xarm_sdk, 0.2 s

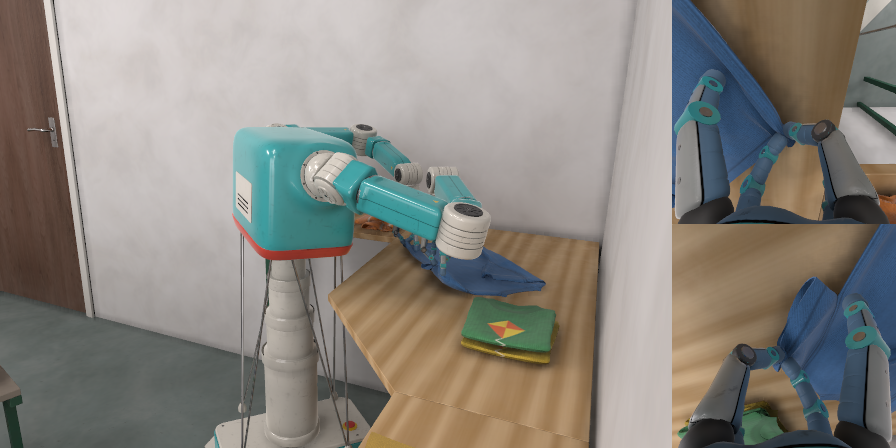R 318 -283 74, -1 -1 -100, 92 -38 0, 0, tips 0 -8 121, 76 0 122, 0 5 119, -76 0 121. L 396 29 27, 0 0 -100, -100 5 0, 0, tips 0 8 121, 75 0 122, 0 -4 119, -76 0 122. Base. Camera -419 -1432 564, 35 89 -28, 93 -37 0
right.set_servo_cartesian([317.8, -282.7, 74.1, -179.7, 0.6, 67.6])
right.set_gripper_position(0)
right.move_thumb(0.0, -7.8, 120.8)
right.move_index(75.6, 0.0, 121.9)
right.move_middle(0.0, 5.5, 119.0)
right.move_ring(-75.9, 0.0, 121.5)
left.set_servo_cartesian([396.0, 28.9, 27.2, -179.7, 0.0, -92.9])
left.set_gripper_position(0)
left.move_thumb(0.0, 8.1, 121.1)
left.move_index(75.4, 0.0, 121.5)
left.move_middle(0.0, -4.4, 118.6)
left.move_ring(-75.7, 0.0, 122.1)
base.move(0.0, 0.0, 0.0)

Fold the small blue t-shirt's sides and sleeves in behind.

right.set_servo_cartesian([331.9, -283.9, 83.8, -179.7, 0.6, 70.1])
right.move_thumb(0.0, 13.1, 105.0)
right.move_index(75.3, 0.0, 122.1)
right.move_middle(0.0, -20.6, 97.0)
right.move_ring(-76.1, 0.0, 121.4)
left.set_servo_cartesian([401.8, 28.2, 35.8, -179.8, 0.0, -92.9])
left.move_thumb(0.0, -13.9, 104.1)
left.move_index(75.0, 0.0, 121.7)
left.move_middle(0.0, 21.7, 96.4)
left.move_ring(-75.5, 0.0, 122.2)
base.move(0.1, 0.0, 0.0)
